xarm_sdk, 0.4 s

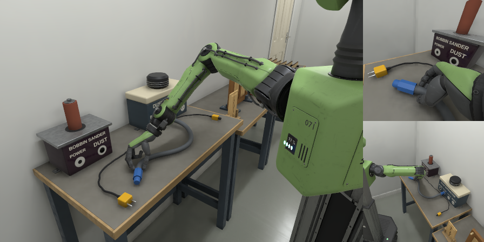R 457 -390 19, 8 45 -89, 98 -18 0, 22, tips 15 28 125, 24 65 126, 6 64 126, -10 40 67. Base. Camera 461 353 556, -21 -88 -43, -97 23 -1
arm.set_servo_cartesian([456.9, -390.4, 19.1, -180.0, -27.3, 79.4])
arm.set_gripper_position(191)
arm.move_thumb(15.0, 27.9, 124.8)
arm.move_index(24.0, 64.6, 125.8)
arm.move_middle(6.4, 64.3, 125.6)
arm.move_ring(-10.0, 40.3, 66.6)
base.move(0.0, 0.0, 0.0)

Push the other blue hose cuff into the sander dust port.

arm.set_servo_cartesian([456.5, -390.8, 19.2, -180.0, -27.4, 79.4])
arm.set_gripper_position(49)
arm.move_thumb(15.2, 30.6, 124.5)
arm.move_index(23.4, 58.7, 125.5)
arm.move_middle(6.5, 55.0, 125.6)
arm.move_ring(-10.0, 40.3, 66.9)
base.move(-0.3, 0.0, 0.0)
